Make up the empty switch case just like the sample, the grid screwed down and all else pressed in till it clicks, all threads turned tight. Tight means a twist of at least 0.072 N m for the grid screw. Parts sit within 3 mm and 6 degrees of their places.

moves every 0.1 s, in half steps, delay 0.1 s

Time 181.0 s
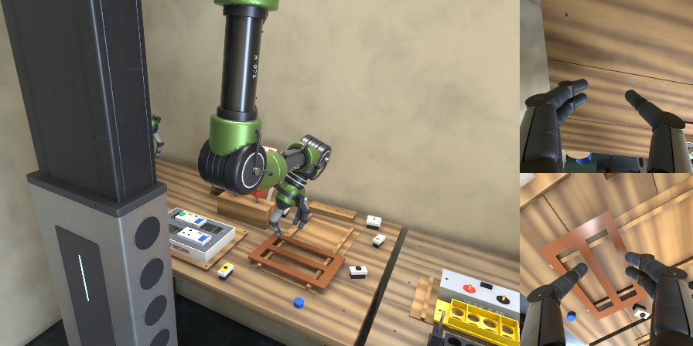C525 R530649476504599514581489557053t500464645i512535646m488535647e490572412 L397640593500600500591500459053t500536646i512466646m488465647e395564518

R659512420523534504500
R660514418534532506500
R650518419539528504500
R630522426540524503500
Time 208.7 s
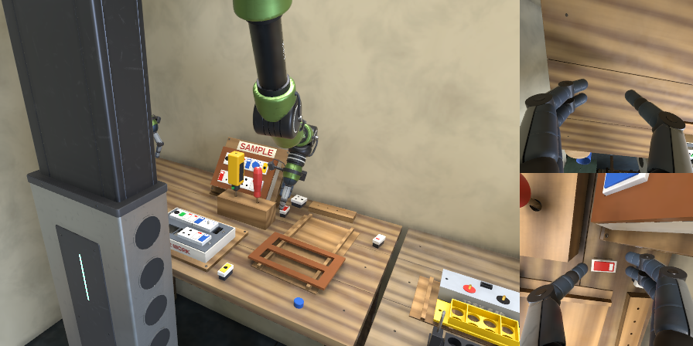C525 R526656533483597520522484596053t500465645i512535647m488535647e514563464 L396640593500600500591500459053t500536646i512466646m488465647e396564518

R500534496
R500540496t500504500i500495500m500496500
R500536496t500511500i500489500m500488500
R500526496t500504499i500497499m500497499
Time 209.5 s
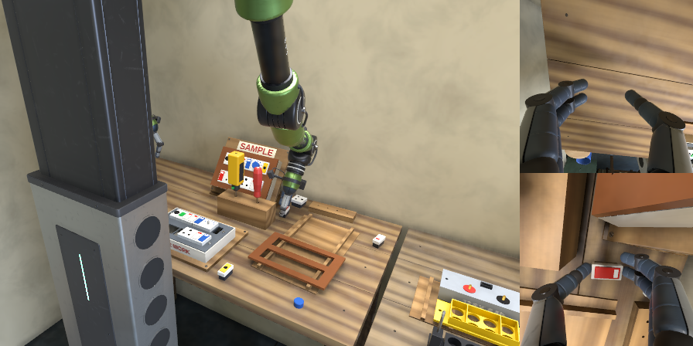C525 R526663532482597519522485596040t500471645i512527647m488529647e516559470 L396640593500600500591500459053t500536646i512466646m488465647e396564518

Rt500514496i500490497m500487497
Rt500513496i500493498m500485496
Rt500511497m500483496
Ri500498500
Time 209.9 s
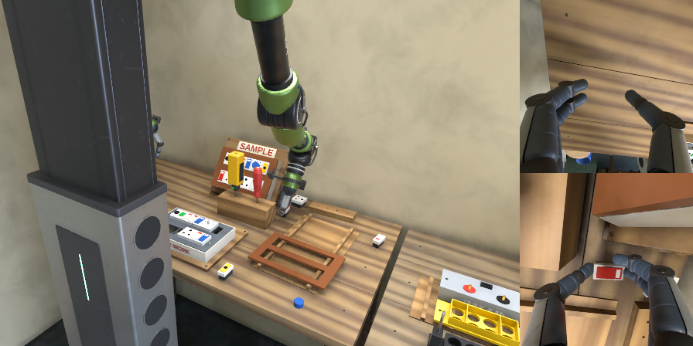C525 R526664532482597519522485596031t500475644i512516644m488530647e516559471 L397640593500600500591500459053t500536646i512466646m488465647e395564518

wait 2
R499494497
R501488498
R501468498502502501500
R503442502504508500500
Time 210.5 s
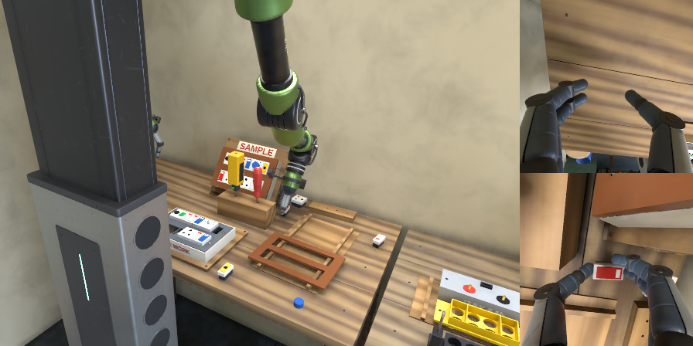C525 R526663533482597519522485596031t500475644i512515644m488530647e516559470 L397640593500600500591500459053t500536646i512466646m488465647e395564518

R512408512514532504500
R521376524525560508500
R517350526535578516500
R506336525539584521500
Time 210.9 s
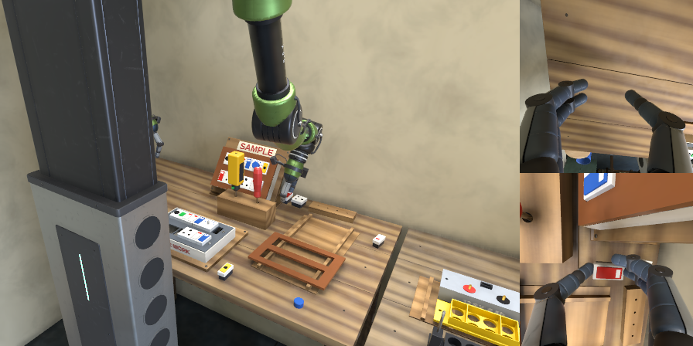C525 R528649536485594530540478589031t500475644i512515644m488530647e513565460 L396640593500600500591500459053t500536646i512466646m488465647e395564518

R482330522539574525500
R456334523537562529500
R423350531532544528500
R396374539529526526500
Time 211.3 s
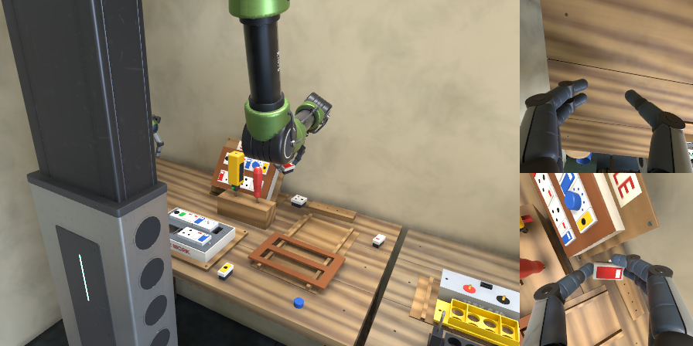C525 R526623540491585553573470561031t500475644i512515644m488530647e509571444 L397640593500600500591500459053t500536646i512466646m488465647e395564518

R369404546523510520500
R350432546518498517500
R336462538511490513500
R330486525504484509500
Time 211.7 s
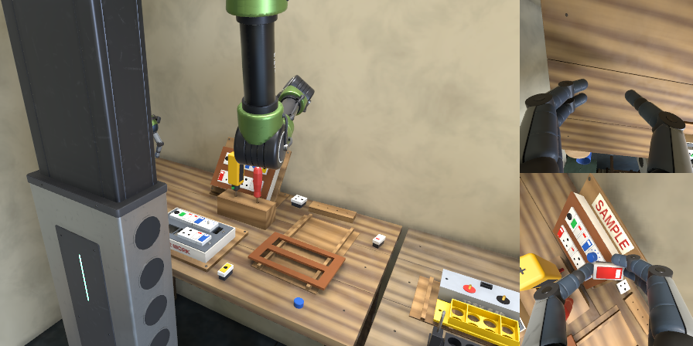C525 R506608548486577563580471553031t500475644i512515644m488530647e504572439 L397640593500600500591500459053t500536646i512466646m488465647e395564518

R329510499492480505500
R334528474484478500500
R345544444474476496500
R359554419469476493500
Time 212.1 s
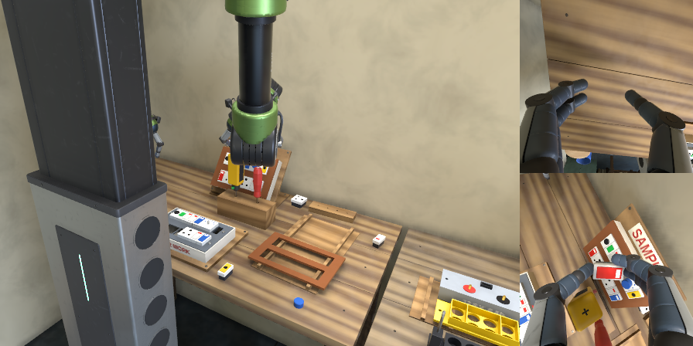C525 R479609548479579558575475561031t500475644i512515644m488530647e501572441 L396640593500600500591500459053t500536646i512466646m488465647e396564518

R374564398467474490500
R387568385465474484500
R395570375469472482500
R400572371473472479500
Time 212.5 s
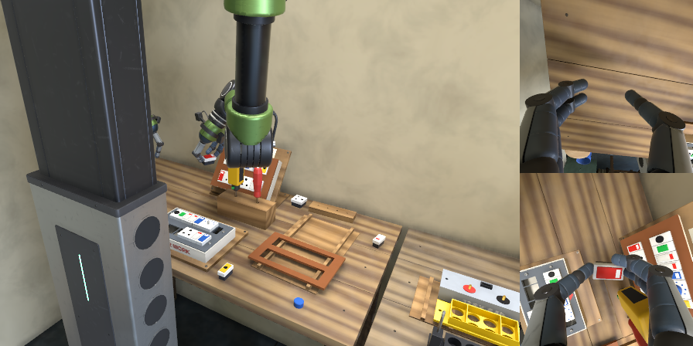C525 R459620533478589540565483574031t500475644i512515644m488530647e497572439 L396640593500600500591500459053t500536646i512466646m488465647e396564518

R401574369479468481500
R402574370483466481500
R406576368490464482500
R413578372496464484500
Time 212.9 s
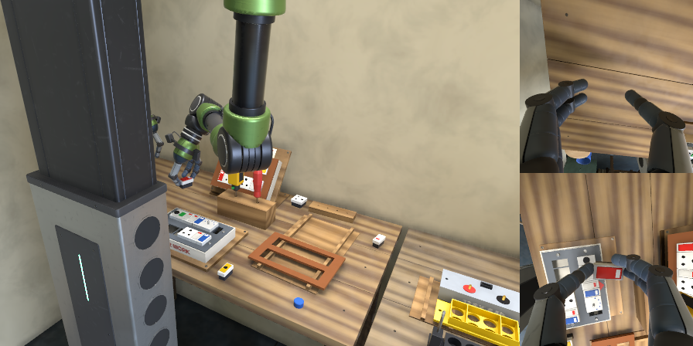C525 R443631512483595526549486586031t500475644i512515644m488530647e495573434 L396640593500600500591500459053t500536646i512466646m488465647e396564518

R426578385498466487500
R443572404501472491500
R464556435500480496500
R480538463
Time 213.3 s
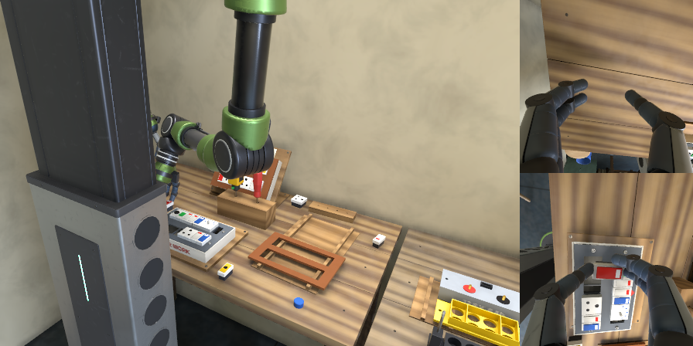C525 R432644495486597522532483593031t500475644i512515644m488530647e495573430 L396640593500600500591500459053t500536646i512466646m488465647e396564518

R493520484
hold
R500502496
hold
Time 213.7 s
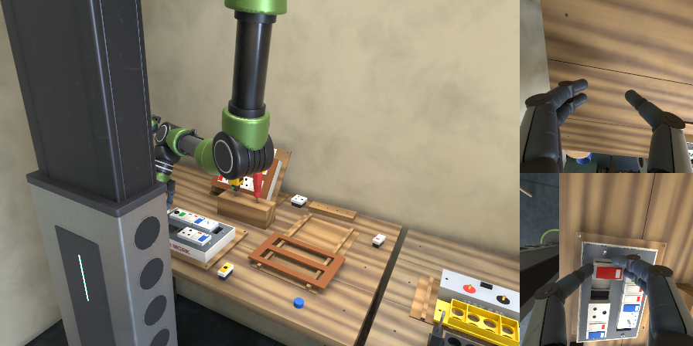C525 R430647492486597522529483594031t500475644i512515644m488530647e495573429 L397640593500600500591500459053t500536646i512466646m488465647e396564518

hold
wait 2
Rt500510498m500482495
hold
hold
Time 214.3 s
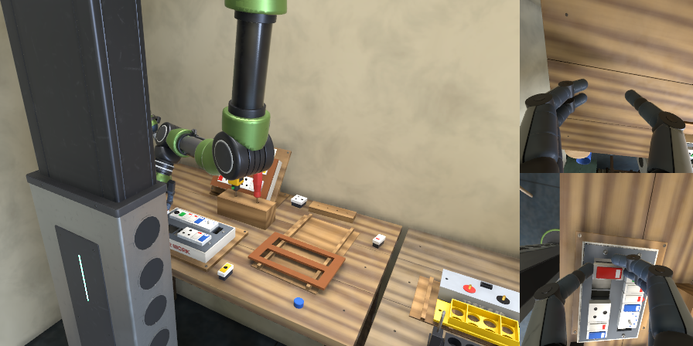C525 R430647492486597522529483594031t500475645i512515644m488530647e495573429 L396640593500600500591500459053t500536646i512466646m488465647e396564518

R499504497
R499512497
R499520495
R499526495503500499500
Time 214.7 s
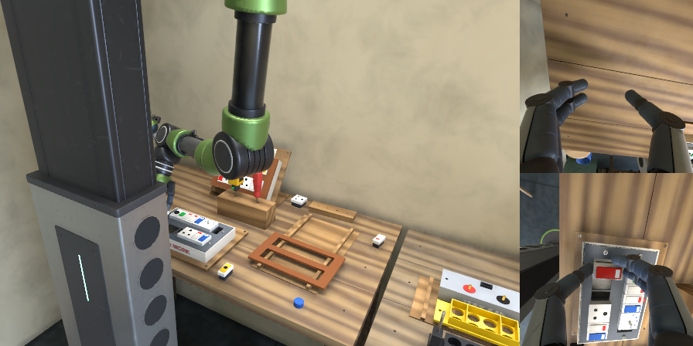C525 R430648492486597522529483594031t500475645i512515644m488530647e495573429 L396640593500600500591500459053t500536646i512466646m488465647e396564518

R499526495
R499524497
R501518498
R501512498
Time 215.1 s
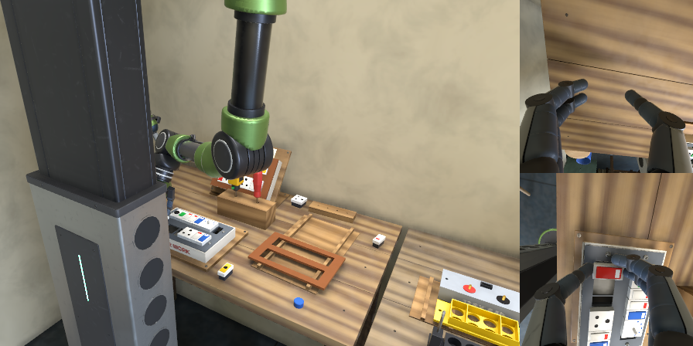C525 R430653492486596523529482594031t500475645i512515644m488530647e494573430 L396640593500600500591500459053t500536646i512466646m488465647e396564518

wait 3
Rt500508498m500487497
R501500498t500503499m500495499
R501498498t500499500i500501500m500501500
R501492498t500498500i500502500m500502500
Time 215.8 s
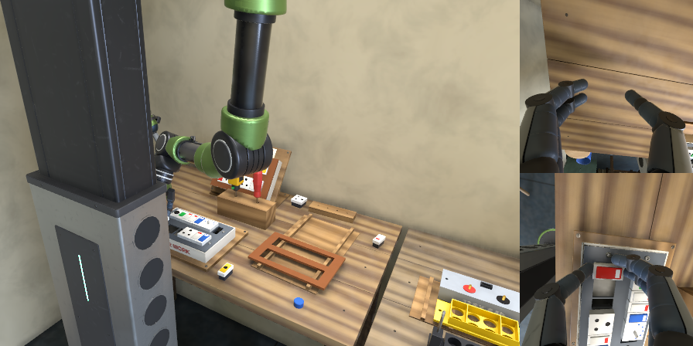C525 R430653492486596523529482594031t500474645i512515644m488530647e494573430 L396640593500600500591500459053t500536646i512466646m488465647e396564518

R501476498t500497500i500504500m500503500
R501458498498500499500t500496500i500505500m500504500
R503452502498502492500t500492500i500514502m500506500
R506458510497502485500t500494500i500514502m500503500
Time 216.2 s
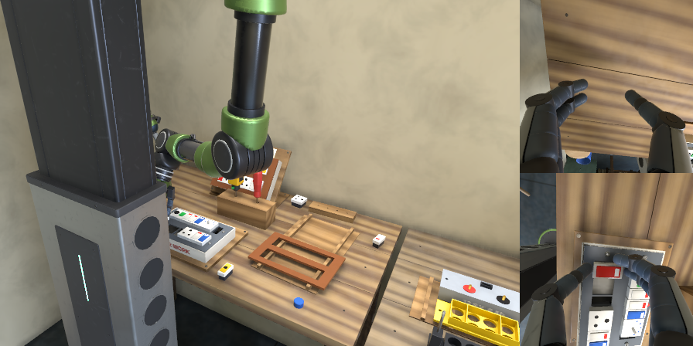C525 R430651492486596522529482594038t500471645i512519644m488533647e495573430 L396640593500600500591500459053t500536646i512466646m488465647e396564518

R513474526496504475500i500511502m500499500
R516486540495504469500i500506501m500498500
R515496541495504469500
R512500535494504471500
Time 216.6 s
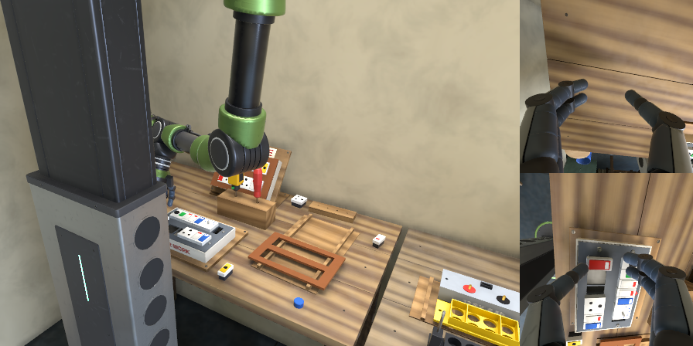C525 R432646495497598521529481594052t500465645i512532646m488535647e491573433 L397640593500600500591500459053t500536646i512466646m488465647e396564518

R508510521496502479500i500501500
R507516509
R505524499
R506526494
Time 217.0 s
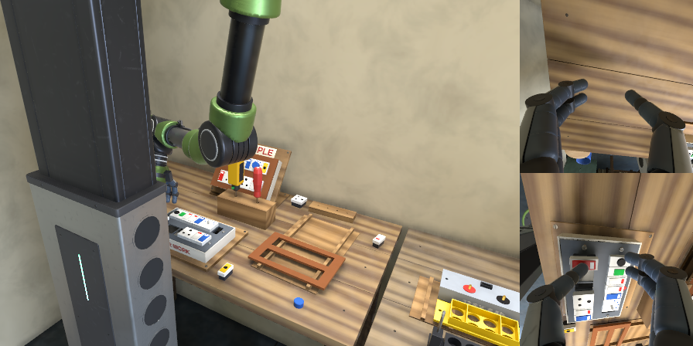C525 R433647500510598518528480594052t500465645i512534646m488535647e486571440 L396641593500600500591500459053t500536646i512466646m488465647e396564518

R507528492t500499501
R506526494
R506522494t500498501
hold
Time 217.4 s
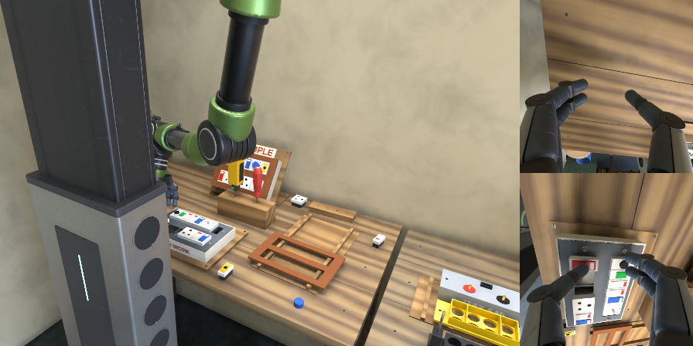C525 R433650499509598518528480594051t500466645i512534646m488535647e486571441 L396640593500600500591500459053t500536646i512466646m488465647e396564518

Rt500496502
Rt500495502
Rt500494502
hold
Rt500493502
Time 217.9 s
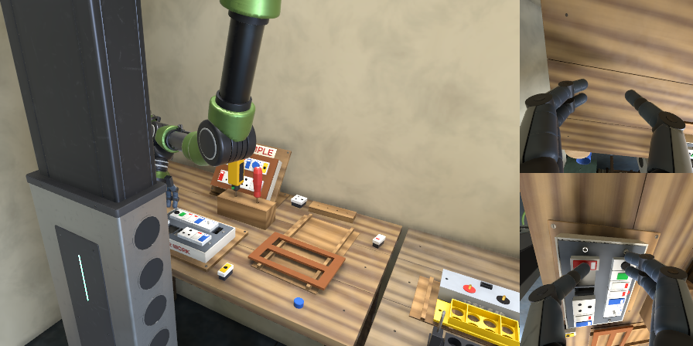C525 R434651499509598517528481594050t500468645i512534646m488535647e485571441 L396640593500600500591500459053t500536646i512466646m488465647e396564518

Rt500492502
R505510496 L504498493500502500500
R505506496t500491502 L513498482499506502500
R514498496504504498500 L532500458499512502500
R528482496504514500500t500491501 L556504429496522502500
R563472495504536505500t500491501 L580508399495530504500
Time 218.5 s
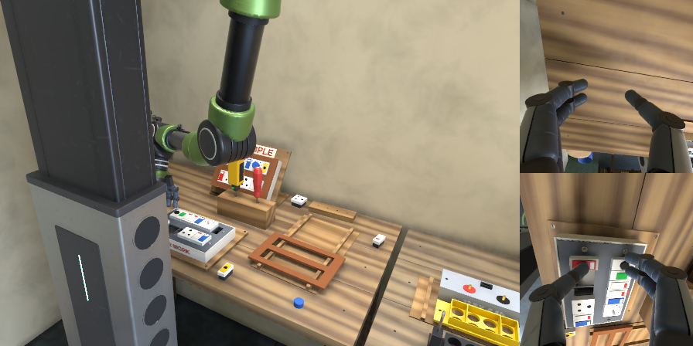C525 R434650500509598517528481594052t500466646i512534646m488535647e486571441 L398641591500600499590500457053t500536646i512466646m488465647e396565516

R607466496504564509500t500495500 L598510377494538506500
R645464495504590514500t500503499 L605510365493540508500
R667466492504606514500t500506499 L607510361493542508500
R673466490503614511500t500506499 L606510360494544506500
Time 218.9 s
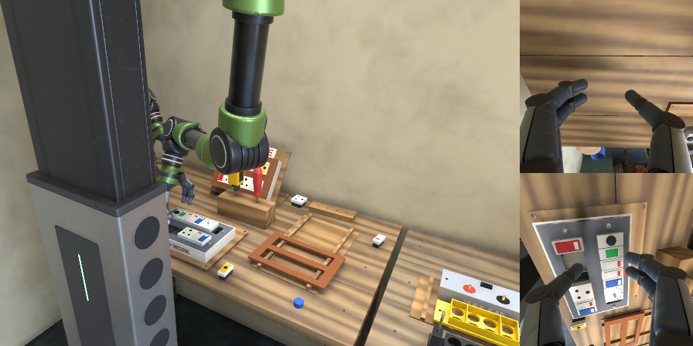C525 R447646499510598516553481583059t500459646i512534646m488535647e494573432 L411642575496600497581501441053t500536646i512466646m488465647e402570501

R674468489503616506500 L603510361498546503500
R673470490503616499500 L601506360500550500500
R674476493501614494500 L601502360502554497500
R676482497500612488500 L600496357501560494500
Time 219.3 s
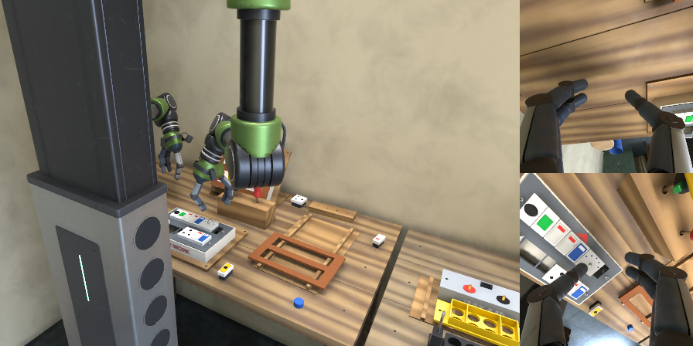C525 R474641498513599510592485536053t500464645i512534646m488535647e501573415 L428644553492600497564503423053t500536646i512466646m488465647e404573485

R678490498497612485500 L600492357502564489500
R678500498498612483500 L598488358502568485500
R679506496498614480500 L596486357502570480500
R678514493501614479500 L593486355502572478500
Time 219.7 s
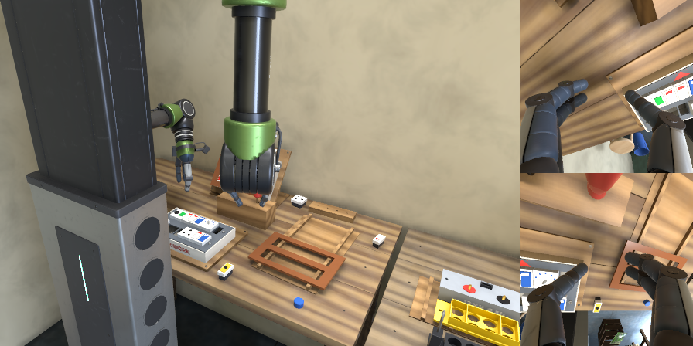C525 R502639498521598498595479477053t500464645i512534646m488535647e498572410 L444643531495600501535502406053t500536646i512466646m488465647e400573472

R679518492503616479500 L589486353501574475500
R678524489506616478500 L586488351500574472500
R678526489510616476500 L582492349498572468500
R678530486512612475500 L579500347497568470500
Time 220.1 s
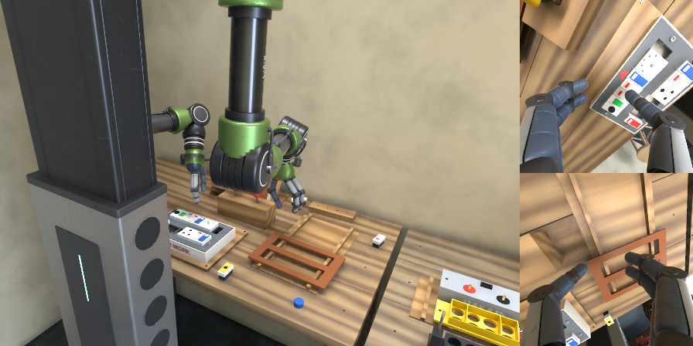C525 R530641496524596483562472427053t500464645i512534646m488535647e495573413 L458641509507600502497502400053t500536646i512466646m488465647e392572468

R678530489514606473500 L577508346495564469500
R678530486515598471500 L574518346494558471500
R678528489516590470500 L571526344494552471500
R678526486514580469500 L566536344493546473500
